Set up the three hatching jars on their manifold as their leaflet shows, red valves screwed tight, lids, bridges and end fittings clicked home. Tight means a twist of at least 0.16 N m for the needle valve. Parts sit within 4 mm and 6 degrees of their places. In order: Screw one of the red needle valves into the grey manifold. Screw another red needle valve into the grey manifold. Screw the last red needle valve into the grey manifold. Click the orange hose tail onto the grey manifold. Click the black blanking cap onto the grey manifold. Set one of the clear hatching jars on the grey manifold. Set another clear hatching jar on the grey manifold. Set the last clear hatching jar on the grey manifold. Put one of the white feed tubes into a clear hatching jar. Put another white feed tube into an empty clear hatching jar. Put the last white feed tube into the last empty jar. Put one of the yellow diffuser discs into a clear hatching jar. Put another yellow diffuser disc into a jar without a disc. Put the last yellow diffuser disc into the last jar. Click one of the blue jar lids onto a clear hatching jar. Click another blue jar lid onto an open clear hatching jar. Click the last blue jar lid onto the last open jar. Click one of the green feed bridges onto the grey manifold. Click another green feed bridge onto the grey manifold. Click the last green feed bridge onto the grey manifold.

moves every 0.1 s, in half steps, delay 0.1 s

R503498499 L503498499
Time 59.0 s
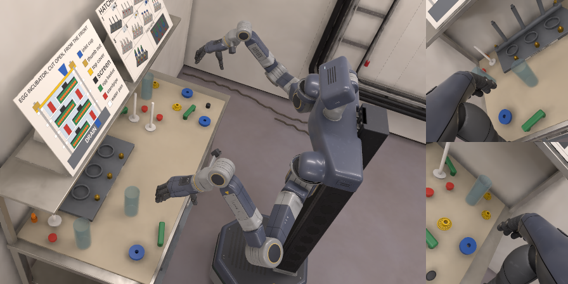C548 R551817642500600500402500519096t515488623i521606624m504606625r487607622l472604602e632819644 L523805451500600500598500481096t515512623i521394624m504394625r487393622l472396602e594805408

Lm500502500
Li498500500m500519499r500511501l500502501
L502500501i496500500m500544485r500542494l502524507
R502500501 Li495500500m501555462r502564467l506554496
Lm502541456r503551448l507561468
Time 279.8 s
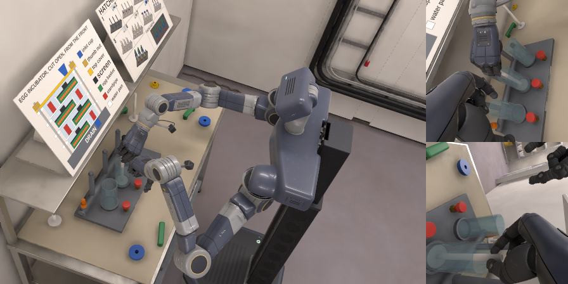C548 R473827503448585495497493400000t515535624i517556625m507544567r490540560l480538554e550808581 L492807467483598495543503410042t515493624i515414625m506457574r491460566l479461559e539812401

hold
Rt501505498i501495498l499500500
Rt499500500i500499500l500500501
Rt500498500i500501500l501500500
Rt500497500i499503500l501500500
Rt500497500i499504500
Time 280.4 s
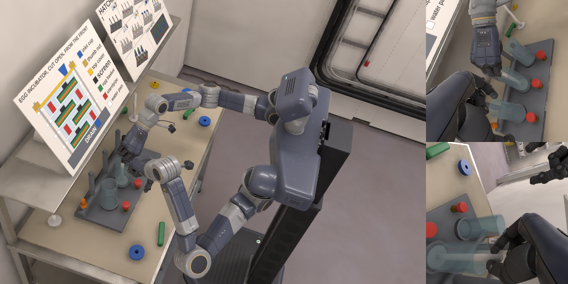C548 R473826502448586496497493400002t514533624i517557625m507544567r490540559l479538555e550808581 L492807467483598495543503410042t515493624i515414625m506457574r491460566l479461559e539812401

Rt500493500i499509500m500500502r500500502l500500501
Ri499509500m500499503l500501503
Rt501495500m500500505
Rm500500504r500500502l500500502
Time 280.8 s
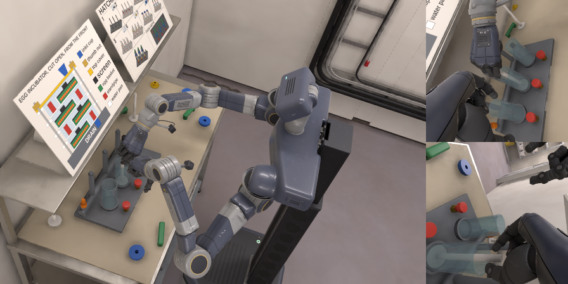C548 R473826502448585496497493400012t514527624i516565625m507543569r490540561l479538556e550808581 L492807467483598495543503410042t516493624i515414625m506457574r491460566l479461559e539812401

Rr500500502l500500502
Rm500500502r500500502
Rr500500502
R514496503500502500500r500500502l500501501
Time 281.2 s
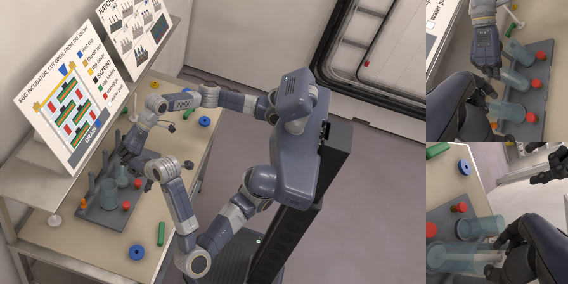C548 R473826502448586496497493400015t515525624i515568625m507543573r491540564l479538559e550808581 L492807467483598495543503410042t515493624i515414625m506457574r491460566l479461559e539812401

R531494507499506502500
R541492517501512503500r500500502
R540492531501514503500
R529494549501518503500
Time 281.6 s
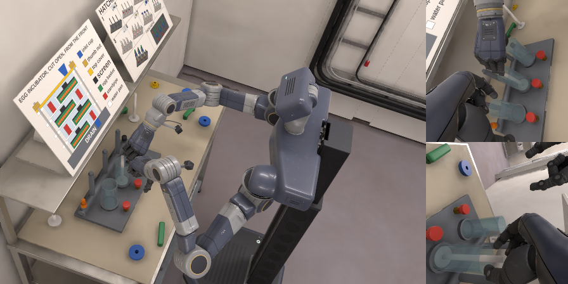C548 R479825505447585499491494401015t515525624i515568625m507543574r491540566l479539559e552809585 L492807467483598495543503410042t515493624i515414625m506457574r491460566l479461559e539812401

R514496569503522503500e526498545
R499498587503524503500e531498549
R489498598503526503500
R484500605503526503500
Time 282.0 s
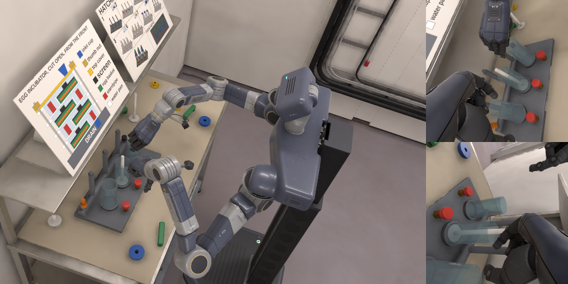C548 R480825521446583510475495403015t515525624i515568625m507543574r491540566l479539559e558810596 L492807467483598495543503410042t515493624i515414625m506457574r491460566l479461559e539812401

R481500606504526506500
R481500606505526504500e532502535
R486500605503526503500e534498535
R492500605502526505500
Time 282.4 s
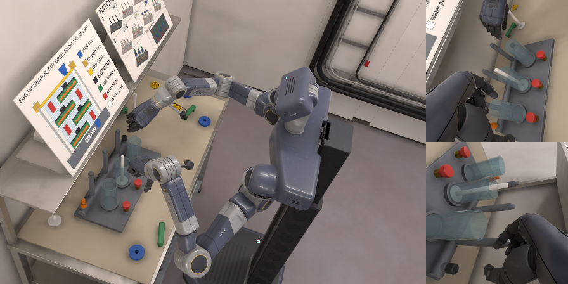C548 R476825545446581523457496410015t515525624i515568625m507543574r491540566l479539559e565811604 L492807467483598495543503410042t515493624i515414625m506457574r491460566l479461559e539812401

R498498606504526506500
R502496607505524504500
R504498608503524503500e539502529
R506498602502524505500e537500526
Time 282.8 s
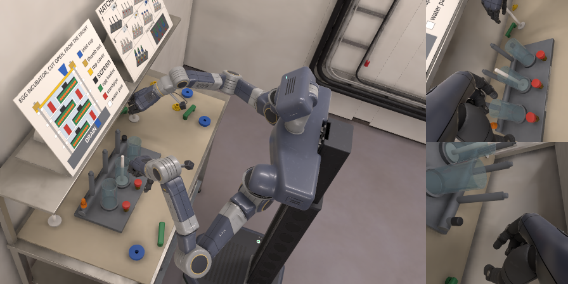C548 R475825568449579534441497420015t515525624i515568625m507543574r491540566l479539559e574813611 L492807467483598495543503410042t515493624i515414625m506457574r491460566l479461559e539812401

R507496594503522503500
R507498577503518503500
R505498557503514503500
R503498533502508501500
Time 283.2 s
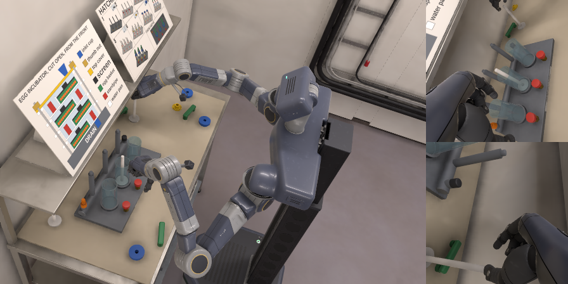C548 R476825587453577543429496429015t515525624i515568625m507543574r491540566l479539559e581813616 L492807467483598495543503410042t516493624i515414625m506457574r491460566l479461559e539812401

R502498513500504500500
hold
hold
hold
hold
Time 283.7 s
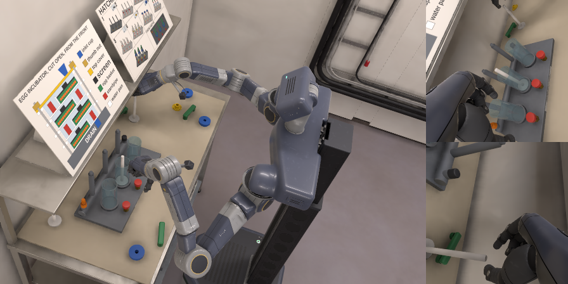C548 R476824591454577545427496431015t515525624i515568625m507543574r491540566l479539559e582813617 L492807467483598495543503410042t516493624i515414625m506457574r491460566l479461559e539812401

hold
R503498497
R501498496
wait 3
R498518506t500504500i500496500
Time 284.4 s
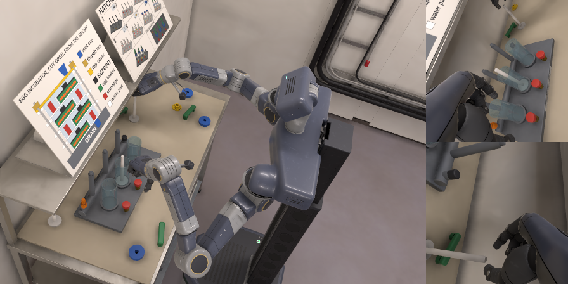C548 R476824590454577545427496431015t515525624i515568625m507543574r491540566l479539559e582813617 L492807467483598495543503410042t515493624i515414625m506457574r491460566l479461559e539812401

R492534510502498501500
R492538512t500504500i500496500
R493532508500500500500t500504500i500496500
R496518505t500504500i500496500
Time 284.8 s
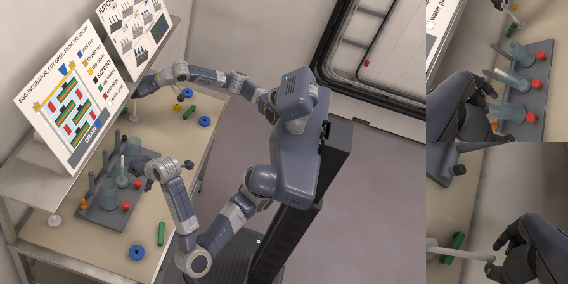C548 R474830592453576545428497431010t515529624i515565625m507543574r491540566l479539559e583816616 L492807467483598495543503410042t515493624i515414625m506457574r491460566l479461559e539812401

Ri500496500
Rt500504500i501496500
Rt500504500i501496500
Ri501495500
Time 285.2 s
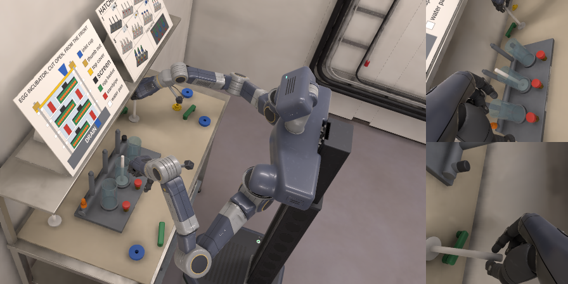C548 R474833592454577545428497431004t515533624i516560625m507543574r491540566l479539559e583818615 L492807467483598495543503410042t515493624i515414625m506457574r491460566l479461559e539812401

Rt499500500i500499500
Rt500505498i500495498m500500499r499501499
Rt501511496i501490496m500500497r500500497l500500497
Rt502515495i502487495l501500497
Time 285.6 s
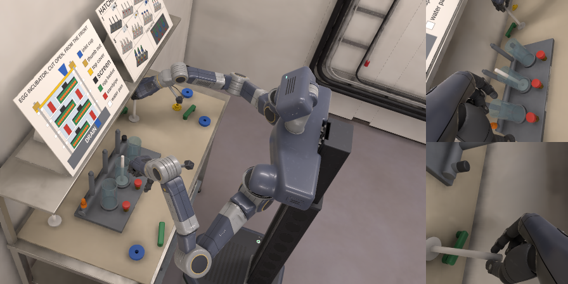C548 R474832592454577545428497431002t515534624i516558626m507543574r490540566l479539559e583818615 L492807467483598495543503410042t515493624i515414625m506457574r491460566l479461559e539812401

Rm500500497r500500497
Rm500500497r500500497l501501498
Rm500500497r500500497l500500498
Rm500500497l501499499
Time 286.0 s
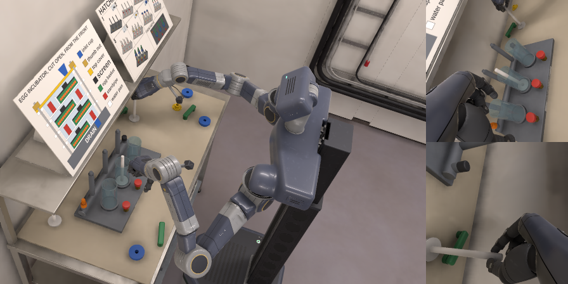C548 R474833592454577545428497431000t515535624i516557625m507543570r490540562l479539556e583818615 L492807467483598495543503410042t515493624i515414625m506457574r491460566l479461559e539812401

Rl501498499
hold
hold
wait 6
R504480499e496484505
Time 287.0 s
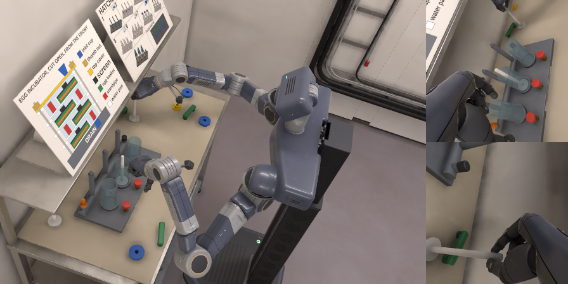C548 R474833592454577545428497431000t515535624i516557625m507544567r491539560l480538555e583818615 L492807467483598495543503410042t515493624i515414625m506457574r491460566l479461559e539812401

R505462498
R512460489499496502500
R521468476499492504500
R536470458497490503500
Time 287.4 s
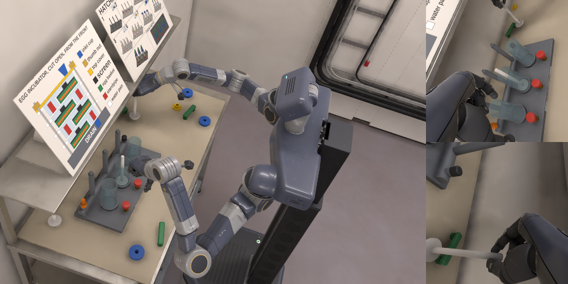C548 R475826591452576543429496430000t515535624i516557625m507544567r491539560l480538555e582814616 L492807467483598495543503410042t515493624i515414625m506457574r491460566l479461559e539812401

R548466443496486505500
R551462433495482507500
R546458431494480506500e507498505
R533446431492480506500e491484501
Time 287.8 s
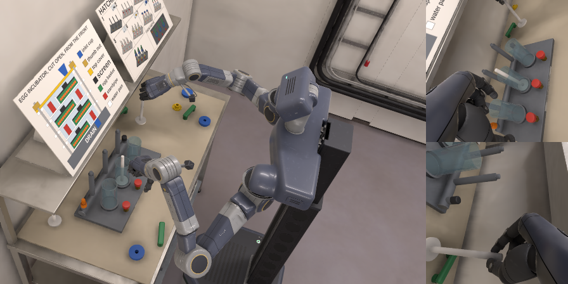C548 R484818577444575535438490422000t515535624i516557625m507544567r491539560l480538555e585815618 L493807467483598495543503410042t515493624i515414625m506457574r491460566l479461559e539812401

R520434431490478505500e479472499
R508428429489478502500
R500424428489478502500
R493428425489478502500
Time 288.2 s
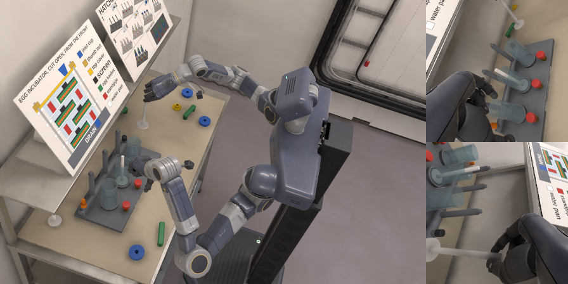C548 R487804562438576520452483414000t515535624i516557625m507544567r491539560l480538555e582810617 L492807467483598495543503410042t516493624i515414625m506457574r491460566l479461559e539812401

R486436425487478502500
R484454426487480502500
R482470430489482502500e458488468
R486484444491486501500e469492474
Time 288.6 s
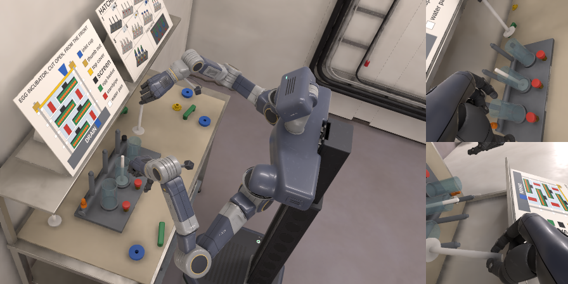C548 R484792545435576503466474410000t515535624i516557625m507544567r491539560l480538555e570804611 L492807467483598495543503410042t515493624i515414625m506457574r491460566l479461559e539812401

R491494461494490500500e478500479
R497498480497494501500e488504487
Re497502497
hold
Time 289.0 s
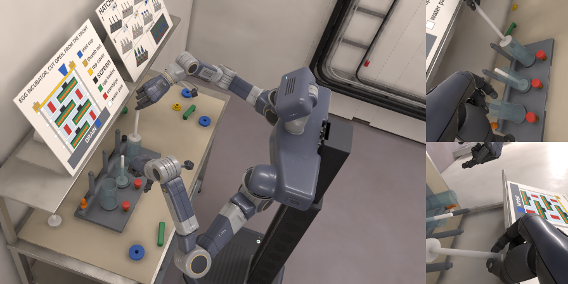C548 R482791537435576496472471408000t515535624i516557625m507544567r491539560l480538555e565803607 L492807467483598495543503410042t515493624i515414625m506457574r491460566l479461559e539812401

hold
hold
hold
R502508501496500501500
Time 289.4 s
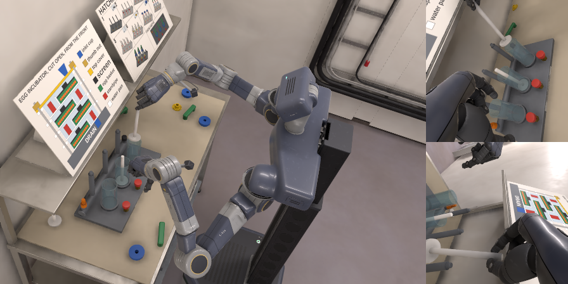C548 R482791537435576496472471409000t515535624i516557625m507544567r491539560l480538555e566803607 L492807467483598495543503410042t515493624i515414625m506457574r491460566l479461559e539812401

R503518503492498499500
R502520505
R503516503
R504512501
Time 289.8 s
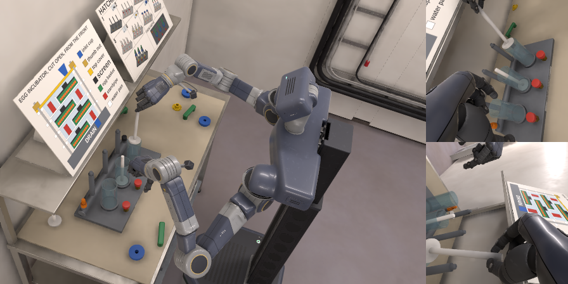C548 R482795537435576493472468409000t515535624i516557625m507544567r491539560l480538555e567807607 L492807467483598495543503410042t515493624i515414625m506457574r491460566l479461559e539812401

R504508501
R503506503
R502508505
R502510505
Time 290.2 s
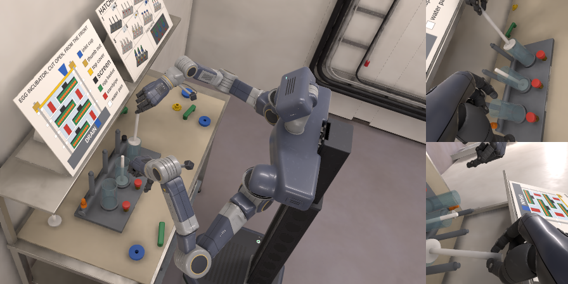C548 R482797538435576493472468409000t515535624i516557625m507544567r491539560l480538555e567809607 L492807467483598495543503410042t515493624i515414625m506457574r491460566l479461559e539812401

R502510505
R503510503
R504510501
hold
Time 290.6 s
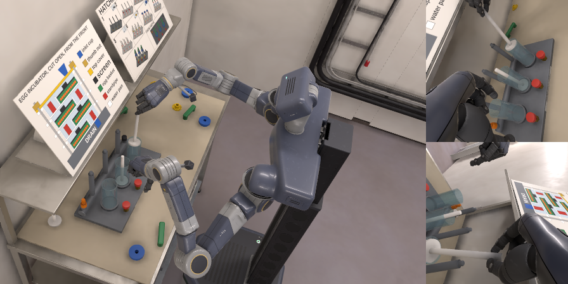C548 R482799538435576493472468409000t515535624i516557625m507544567r491539560l480538555e568811607 L492807467483598495543503410042t515493624i515414625m506457574r491460566l479461559e539812401

hold
hold
R503512499
R503526499
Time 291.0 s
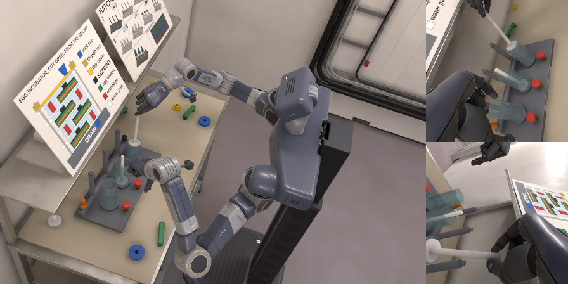C548 R482800538435576493472468409000t515535624i516557625m507544567r491539560l480538555e569811607 L492807467483598495543503410042t515493624i515414625m506457574r491460566l479461559e539812401

R502536501
R503540499503500499500e509520499
R501542490509500499500e503508499
R499544478515500499500e492498493
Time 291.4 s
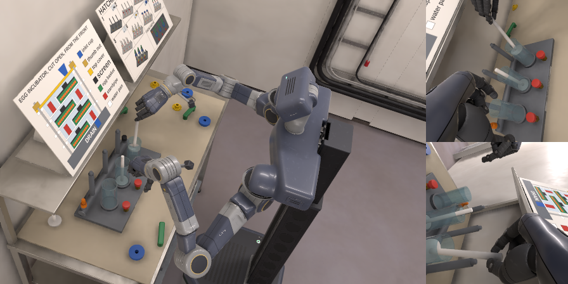C548 R482808538436576494472470409000t515535624i516557625m507544567r491539560l480538555e570816607 L492807467483598495543503410042t515493624i515414625m506457574r491460566l479461559e539812401

R499548468522500497500
R499548466524500498500
R499544472520500499500
R501540479513500498500
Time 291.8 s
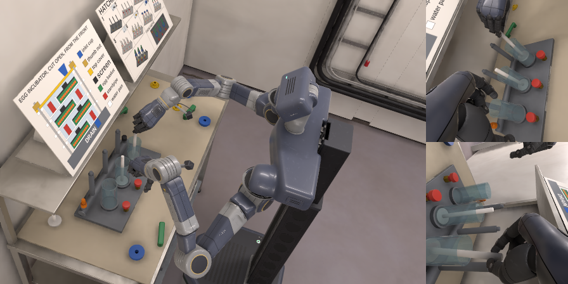C548 R481819532437577506472485405000t515535624i516557625m507544567r491539560l480538555e567815605 L492807467483598495543503410042t515493624i515414625m506457574r491460566l479461559e539812401

R502534488509500499500
R503524492506500500500
R504514495
R503508497502500501500
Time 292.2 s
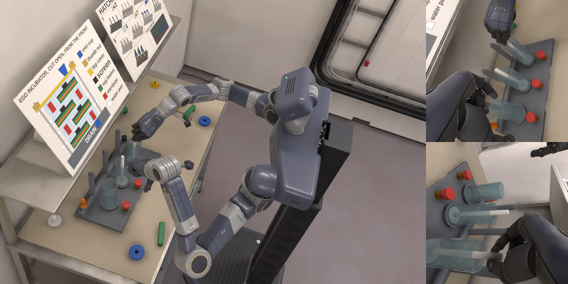C548 R481826529437577511472491404000t515535624i516557625m507544567r491539560l480538555e566816602 L492807467483598495543503410042t515493624i515414625m506457574r491460566l479461559e539812401

hold
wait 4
R503498503
hold
hold
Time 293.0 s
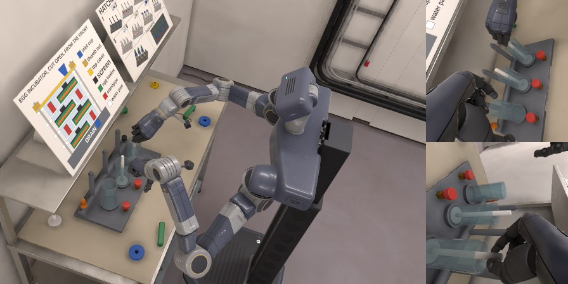C548 R481827529437577512472492404000t515535624i516557625m507544567r491539560l480538555e566816602 L492807467483598495543503410042t515493624i515414625m506457574r491460566l479461559e539812401

hold
Rt501507498i501494498 L484506498498500506500t500491500i500509500
Rt501500500i500499500 L463514495494502511500t500488500i500512500
Rt500498500i500502500 L443522494492502516500t500488500i500512500
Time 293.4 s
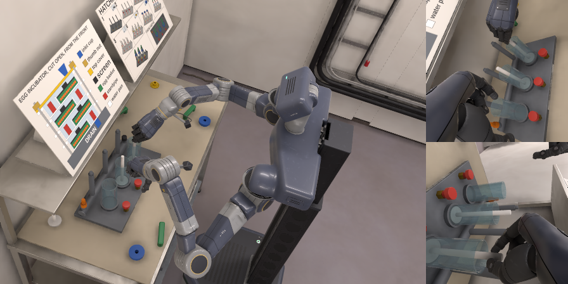C548 R481827529437577512472492404000t515535624i516557625m507544567r491539560l480538555e566816602 L490808466480598494543503410036t515488624i515419625m506457574r491460566l479461559e539813401

R504496499t500497500i500503500 L429526492493502521500t500491500i500510500
R516484497t500497500i500504500 L417530489491502524500t500493500i500505500
R531468492t500493500i499508500m500500502r500500501l500500501 L410532489489502526500t500499500i500504500e497514509
R547452487t500488500i499514500m500499503r500500502l500500503e499472510 L410534489488502528500t500498500e494512511
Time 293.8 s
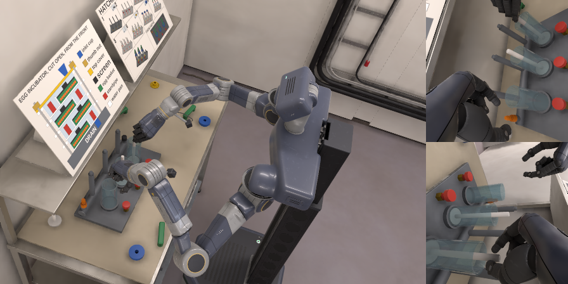C548 R483825528437577512472492404005t515532624i516561625m507544567r491539560l480538555e566816603 L472814464466593488541503409019t515477624i515430625m506457574r491460566l479461559e538816403

R559442485t500489500m500499504e496464511 L409532489487502529500i500504499e495516513
R560440485m500499503r500500502 L407528488489502530500t500490498i501511497m500500498r499499498l500500499
R554444485m499501504r500500502l500500501 L407524488490502528500t500497499i500503499m500499500r499500500l501500500
R543454488l500500501 L405522487490502528500t501489498i501509498m500500498r500500498l500500499
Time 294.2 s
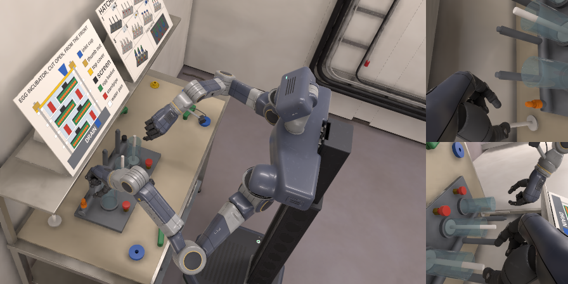C548 R494813525437577512472491404023t515520624i515574625m507542571r491539563l479538557e565809605 L451821461448583481539503408011t515472623i516437624m506457573r490460565l479461559e537819406

R531468492501500498500r499500502 L405518487490502528500t500504501i499494502m500500501r500500501l500500501
R517484495l500501501 L412512490491502526500m500500501
R507494498 L424508492491502524500e482496521
R504498501r500501501l500501501 L443504494493502519500
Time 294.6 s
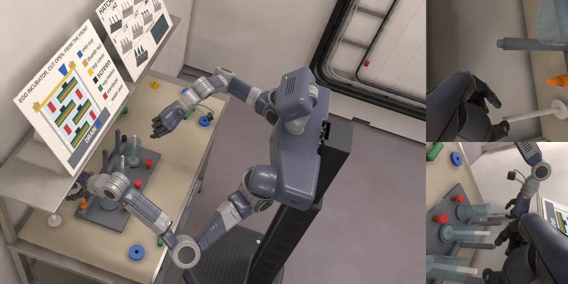C548 R499807523438577512472492404024t515519624i515575625m506543574r490539565l479538559e564805605 L430824458433571476537503407014t515473624i515433625m506456574r490460566l478461559e533820411

L461502497495502513500
L481500500497500508500
hold
hold
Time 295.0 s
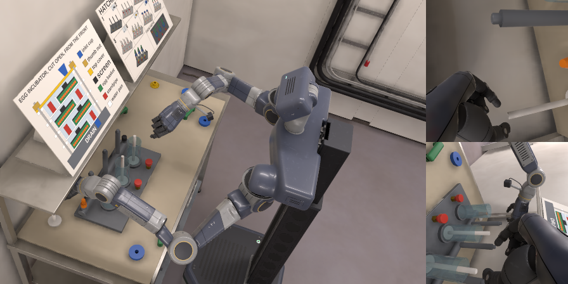C548 R499807524438577512472492404024t515519624i515575625m506543574r490540566l479539559e564805605 L422825457428565474536503407016t515475624i515432625m506456574r490460566l478461560e531819414

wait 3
L501496503
hold
hold
L504498501
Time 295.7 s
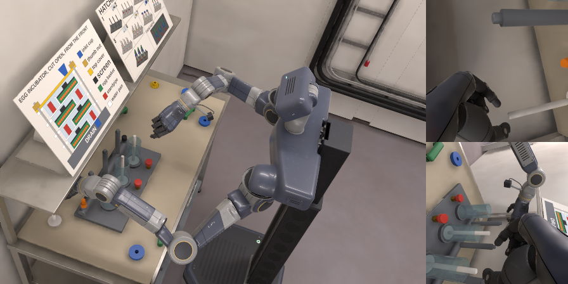C548 R499807524438577512472492404024t515519624i515575625m506543574r490540566l479539559e564805605 L422825457428564474536503407016t515475624i515432625m506456574r490460566l478461560e531819414

hold
L502502501t500496500i500504500
L496516499t500495500i500505500
L489530496i500505500
L487534495t499496500i500505500
L489530496t499497500i500505500
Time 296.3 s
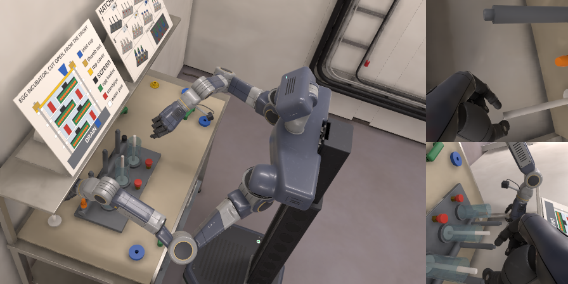C548 R499807524438577512472492404024t515519624i515575625m506543574r490540566l479539559e564805605 L421828456428565474536503407010t515471624i515436626m506456574r490460566l478461560e531821415

L496516501t500497500i501506500
Lt500496500i500506500
Lt500496500i500506500
L503498499499500502500t501500500i500502499
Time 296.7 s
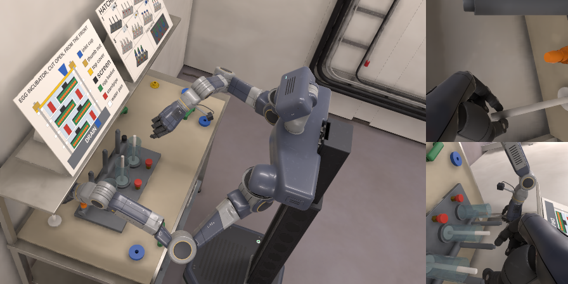C548 R499807524438577512472492404024t515519624i515575625m506543574r490540566l479539559e564805605 L419833456428565474536503407004t515467624i516442626m506456574r490460566l478461560e531822416

Lt500495498i501507497m500500499r500500499l501500499
Lt501489496i502512495m500500497r500500497l501500497
Lt501485495i502514495
Lm500500497r500500497l501500497
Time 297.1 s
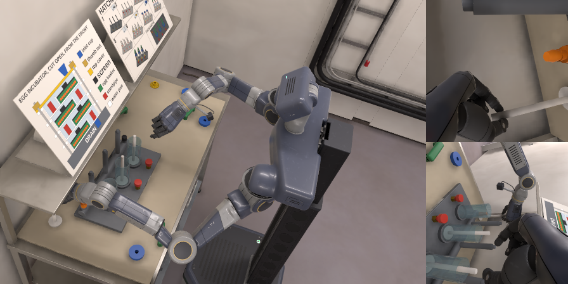C548 R499807524438577512472492404024t515519624i515575625m506543574r490540566l479539559e564805605 L419833456428564474536503407002t515467624i516445625m506456573r490460565l479461558e531822416

Lm500500497r500500497l501499497
Lm500500497
Lr500500498l501501499
hold
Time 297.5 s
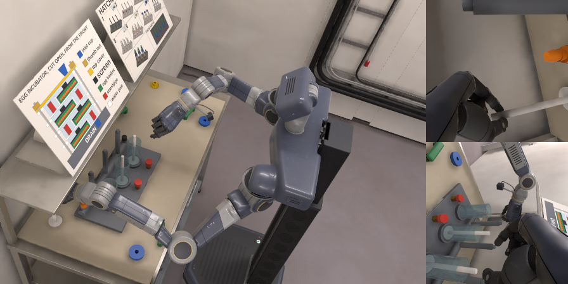C548 R499807524438577512472492404024t515519624i515575625m506543574r490540566l479539559e564805605 L419833456428564474536503407001t515467624i516445625m506456569r490460561l479460555e531822416

Lm500500499
hold
hold
hold
hold
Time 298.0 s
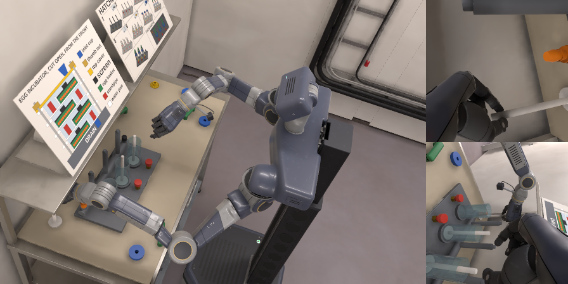C548 R499807524438577512472492404024t515519624i515575625m506543574r490540566l479539559e564805605 L419833456428564474536503407001t515467624i516445625m506456568r490460560l480462555e531822416

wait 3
L504478501
L504462501
L513464500502502501500
L527474497503506503500
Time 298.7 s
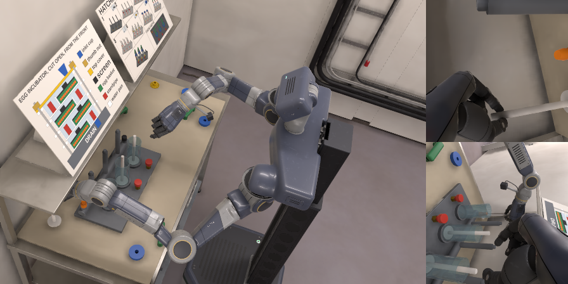C548 R499807524438577512472492404024t515519624i515575625m506543574r490540566l479539559e564805605 L419828456427564474536503407001t514466624i516445625m506456568r490460560l480462555e530821416

L546476489502510505500e528512470
L565474485504514508500e541520462
L579470481506516508500
L588462480506520508500
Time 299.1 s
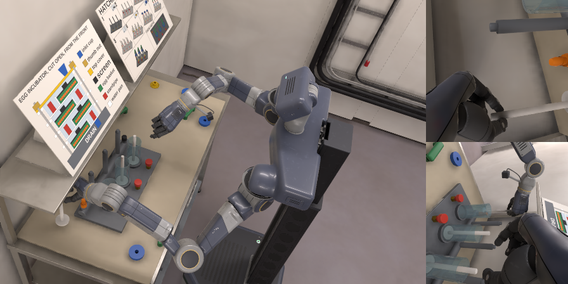C548 R499807523438577512472492404024t515519624i515575625m506543574r490540566l479539559e564805605 L430823453423561482528507404001t514466624i516445625m506456568r490460560l480462555e536823410

L586454486506522506500
L577448493507520505500
L565438502506520500500
L555428511506522494500e495464479
